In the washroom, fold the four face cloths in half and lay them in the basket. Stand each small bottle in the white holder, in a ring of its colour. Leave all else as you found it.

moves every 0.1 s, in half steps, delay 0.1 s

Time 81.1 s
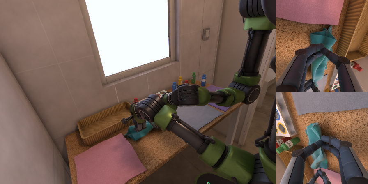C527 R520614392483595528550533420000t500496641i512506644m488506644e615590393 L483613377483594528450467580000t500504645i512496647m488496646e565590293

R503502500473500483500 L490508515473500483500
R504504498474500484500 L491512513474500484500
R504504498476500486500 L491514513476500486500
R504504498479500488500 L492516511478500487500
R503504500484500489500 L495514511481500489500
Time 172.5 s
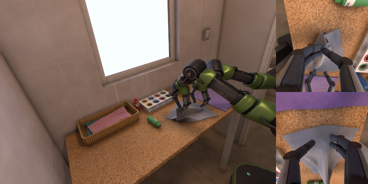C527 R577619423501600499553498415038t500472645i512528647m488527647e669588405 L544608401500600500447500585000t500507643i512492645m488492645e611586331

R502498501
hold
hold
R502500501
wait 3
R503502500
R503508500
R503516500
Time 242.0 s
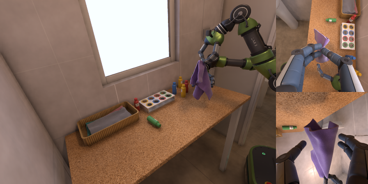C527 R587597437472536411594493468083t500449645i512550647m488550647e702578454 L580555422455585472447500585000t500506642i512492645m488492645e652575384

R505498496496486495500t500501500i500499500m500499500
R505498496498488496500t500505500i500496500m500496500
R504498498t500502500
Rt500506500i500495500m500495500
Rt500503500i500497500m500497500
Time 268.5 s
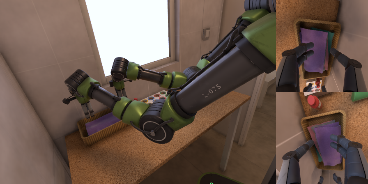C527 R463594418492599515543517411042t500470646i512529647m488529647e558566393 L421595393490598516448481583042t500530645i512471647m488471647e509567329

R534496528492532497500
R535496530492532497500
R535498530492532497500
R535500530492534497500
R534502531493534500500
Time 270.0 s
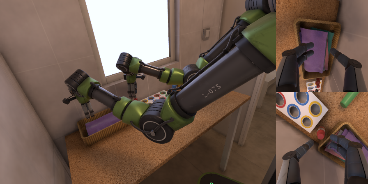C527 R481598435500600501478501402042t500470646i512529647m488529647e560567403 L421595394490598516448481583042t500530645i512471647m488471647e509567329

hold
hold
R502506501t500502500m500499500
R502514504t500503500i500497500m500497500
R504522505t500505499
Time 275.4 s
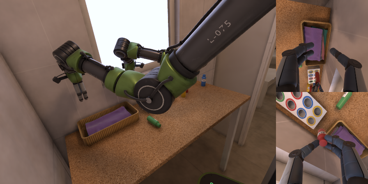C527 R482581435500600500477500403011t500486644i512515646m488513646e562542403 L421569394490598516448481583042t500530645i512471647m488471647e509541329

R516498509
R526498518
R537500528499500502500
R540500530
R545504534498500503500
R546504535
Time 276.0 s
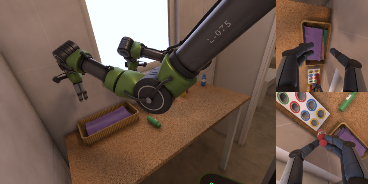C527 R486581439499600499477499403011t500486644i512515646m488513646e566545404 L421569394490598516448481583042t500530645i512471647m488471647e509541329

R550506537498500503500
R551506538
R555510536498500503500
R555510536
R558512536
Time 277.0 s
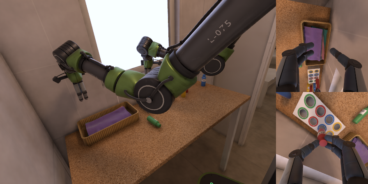C527 R509586455496600497478496403011t500486644i512515646m488513646e584555408 L421568394490598516448481583042t500530645i512471647m488471647e509541329

R542524524
R535526520
R527530514
R522532510
R514524505
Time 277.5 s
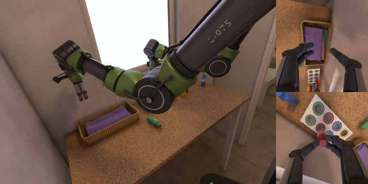C527 R517591461496600497478496403011t500486644i512515646m488513646e591558408 L421568394490598516448481583042t500530645i512471647m488471647e509541329

hold
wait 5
R501498498
hold
hold
R501498498497500500500
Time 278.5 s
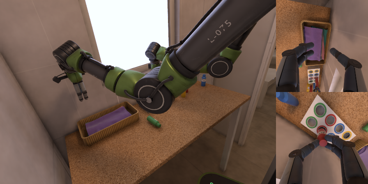C527 R519595461496600497478496403011t500486644i512515646m488513646e592558407 L421568394490598516448481583042t500530645i512471647m488471647e509541329

R501500498496500499500
R501502498
R501506498497500498500
R501506498
R501508498
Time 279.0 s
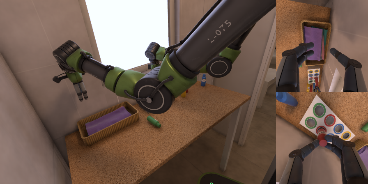C527 R519596461497600495478494403011t500486644i512515646m488513646e592558408 L421568394490598516448481583042t500530645i512471647m488471647e509541329

R501508498
R503510500
R503512500
R503512500
R501512498
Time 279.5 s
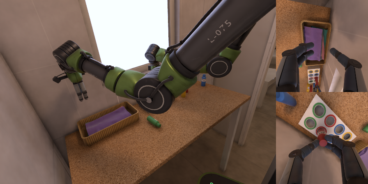C527 R519598461497600494477494403011t500486644i512515646m488513646e592558408 L421568394490598516448481583042t500530645i512471647m488471647e509541329

R501512498
R501512498
R503512500
R503512500
R503512500
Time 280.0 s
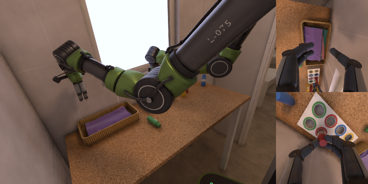C527 R519601461498600494477494403011t500486644i512515646m488513646e592558408 L421568394490598516448481583042t500530645i512471647m488471647e509541329

R503512500
R501512498
R501512498
R501512498
R503512500
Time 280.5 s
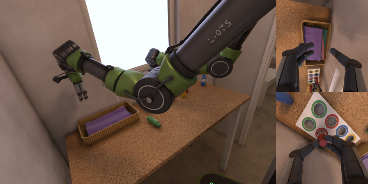C527 R519604461497600494477494403011t500486644i512515646m488513646e592558407 L421568394490598516448481583042t500530645i512471647m488471647e509541329

R503498500
hold
hold
hold
hold
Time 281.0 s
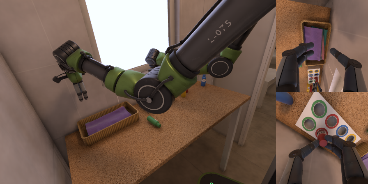C527 R519604461497600494477494403010t500487644i512515646m488513646e592558407 L421569394490598516448481583042t500530645i512471647m488471647e509541329

hold
Rt500507498i500492497m500494498
Rt500502499i500497499m500498499
Rt500499500i500501500m500501500
Rt500498500i500502500m500502500
Rt500498500i500502500m500502500
hold
Rt500497500i500504500m500504500
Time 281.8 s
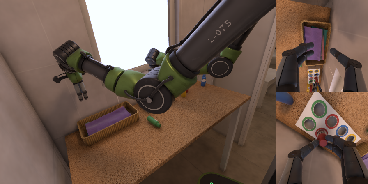C527 R519604461497600494477494403015t500484644i512518646m488515646e592558407 L421568394490598516448481583042t500530645i512471647m488471647e509541329

Rt500495500i500504500m500506500
Rt500495501m500505501
Rt500496501m500504501
Rt500496501i500502501m500503501
R501496498i500502500m500503500
R501492498
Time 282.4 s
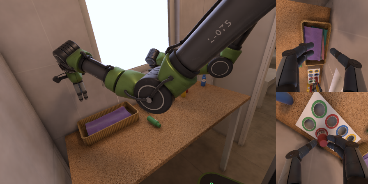C527 R519604461497600494477494403026t500478645i512522646m488521647e592558407 L421568394490598516448481583042t500530645i512471647m488471647e509541329

R501486498i500501500
R503480500t500499500
R503472500
R503468500t500498500i500501500m500501500
R501466498t500499500
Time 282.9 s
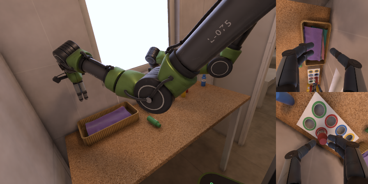C527 R519601461497600494478494403031t500476645i512523647m488524646e592558408 L421568394490598516448481583042t500530645i512471647m488471647e509541329

R501468498
R501478498
hold
hold
hold
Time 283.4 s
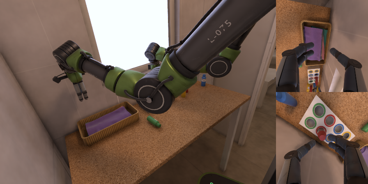C527 R519596461497600494478494403032t500475645i512524647m488524647e591558408 L421568394490598516448481583042t500530645i512471647m488471647e509541329

R512492504503502500500t500499500i500501500m500501500 L518500495499506504500
R520484509 L535502492500512507500
R528478512504504498500 L551504489500516510500
R532478513504504498500i500501500 L557504488499518512500t500501500i500499500m500499500
R534480514507504497500 L561506489501520513500
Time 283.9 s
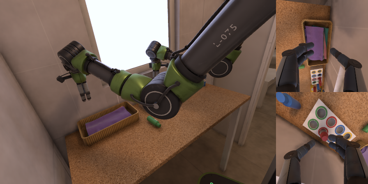C527 R522593463498600496476496403034t500474645i512525647m488525647e592558408 L427569393487598517455479587042t500530645i512471647m488471647e513545327

R537482516507506497500 L564510489500522514500
R538486519505508496500 L565512487500522514500t500501500
R538490522505510496500t500499500m500501500 L567514488500524514500t500501500i500499500m500499500
R542494524505512496500 L568516486500524514500
R543496525504514498500 L570518488500526514500t500501500i500499500m500499500
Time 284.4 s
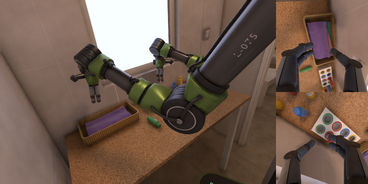C527 R530590467500600500470500404035t500473645i512526647m488526647e595559408 L440571390479596519472475593044t500531645i512470647m488470647e525553322

R547498528504516498500 L572520487499526516500m500499500
R548498529504518498500i500501500 L574520488500528517500t500501500i500499500m500499500
R547498530504518498500 L576524489500528517500m500499500
R549498532504520498500 L574526488500528517500t500501500i500499500m500499500
R549498532505520496500 L574528488499528519500t500501500m500499500
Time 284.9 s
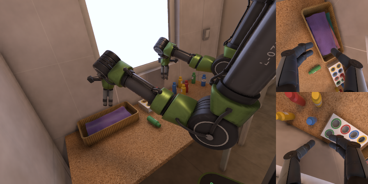C527 R539590474502600503459503409036t500473646i512526647m488526647e599560408 L456576388471593524495473596046t500532645i512469647m488469647e539560314

R550498533505520496500t500499500i500501500m500501500 L575528491499530519500t500501500i500499500m500499500
R549498534505518496500 L575530491499530519500t500501500i500499500m500499500
R549498534504518498500 L573532493500530517500t500501500i500498500m500499500
R549498534506518499500 L572532492500530517500t500501500m500499500
R548498533506518499500t500499500m500501500 L571534493499530519500t500501500m500498500
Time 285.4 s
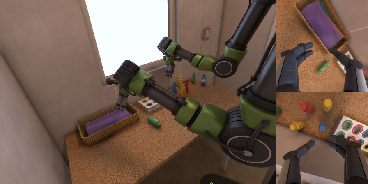C527 R550590481504600506446507416038t500472646i512527647m488527647e601560410 L471583387464588531520475595049t500534645i512467647m488468647e554564305

R546498532505518496500 L569534495499530519500t500501500m500499500
R543498533505518496500 L568534496500528517500t500501500i500499500m500498500
R542502531504516498500 L566536497500528517500t500501500m500499500
R540504530504514498500i500501500 L564540496500528517500t500501500i500499500
R538510529502512497500 L561544496500528517500t500501500m500499500
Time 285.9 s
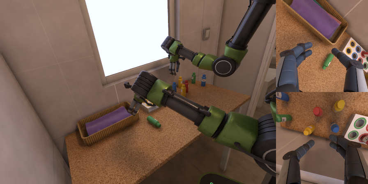C527 R560590489507599508436510424039t500471646i512527647m488528647e602560411 L486590386459583539544480588051t500535645i512466647m488466646e566564296

R535512530502510497500 L560544498500528517500t500502500i500499500
R533516530501510498500 L558546497500526517500t500501500m500499500
R531518529503510500500t500499500i500501500m500501500 L557546498499526516500t500501500i500498500m500499500
R529520528503510500500 L553548498500524514500m500499500
R526520526504508498500 L550548501500524514500t500501500m500499500
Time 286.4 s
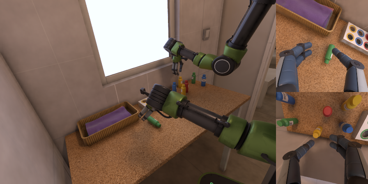C527 R567593496509599509430512430040t500471646i512528647m488528647e603560414 L499600386457578547563488577053t500536645i512465647m488465646e574563288

R523518523502506497500 L547548499500524514500m500499500
R521516519501506498500 L544544499500522514500t500502500i500499500m500498500
R515510513 L542544500501522513500t500501500
L539542500501520513500t500501500i500499500
L535540502502518511500
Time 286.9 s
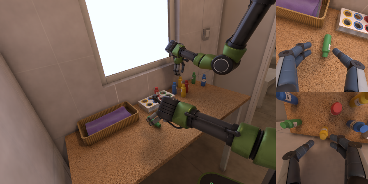C527 R571597501510599509427514433041t500470646i512529647m488528647e604560416 L508610387458573554576496565056t500537645i512464647m488464646e578562283

L532536500500516510500i500499500
L522524500
hold
L503502500500502500500
L501498498
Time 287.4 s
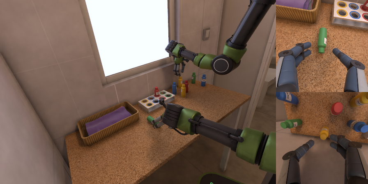C527 R571597501510599509427514433041t500470646i512529647m488528647e604560416 L513616387459571557581500559057t500537645i512463647m488463646e578561281

hold
L501498498t500499500i500501500m500501500
L498504503
L494508508m500500501
L490512515t500496500i500503500m500503500
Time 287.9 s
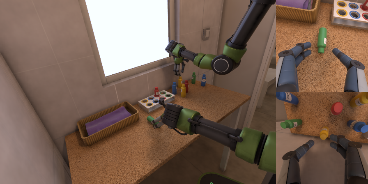C527 R571597501510599509427514433041t500470646i512529647m488528647e604560416 L513617388459571558581500558056t500537645i512464647m488464646e578561281

L489516516t500497500i500503500
L487518518500502500500t500495499i500504499m500504499
L487520518t500498500i500503500m500503500
L487520515t500497500i500503500
L487520515t500493499i500506499m500506499
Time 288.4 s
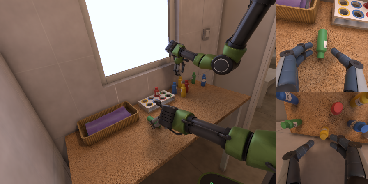C527 R571597501510599509427514433041t500470646i512529647m488528647e604560416 L510621392460571558582500557048t500532645i512468646m488468646e574562285

L491518513t500499500i500501500m500501500
L492516511t500494499i500505499m500505499
L494508508t500502501i500500501m500500501
hold
L500500500
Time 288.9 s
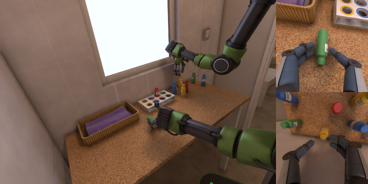C527 R571597501510599509427514433041t500470646i512529647m488528647e604560416 L508624395460571558582500557039t500528645i512472646m488471646e571563289

Lt500499500i500502500m500503500
Lt500496499i500504499
Lt500498500i500502500
Lt500495499i500504499m500504499
Lt500498501i500503500m500503500
Lt500498500i500502500m500502500
